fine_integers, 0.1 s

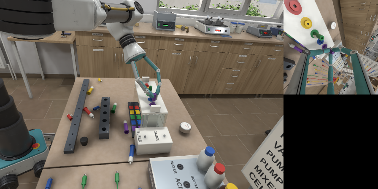R 527 -587 183, 13 -69 -72, -6 -73 68, 10, tips 0 -9 199, 11 6 199, -11 6 199. Base. Camera 151 -961 526, 54 63 -55, 80 -59 10
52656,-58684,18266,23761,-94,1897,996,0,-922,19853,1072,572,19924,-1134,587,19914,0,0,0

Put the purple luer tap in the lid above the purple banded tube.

52698,-58704,17647,23951,-130,1939,0,0,-830,19828,63,377,19561,-254,424,19633,3,-5,2
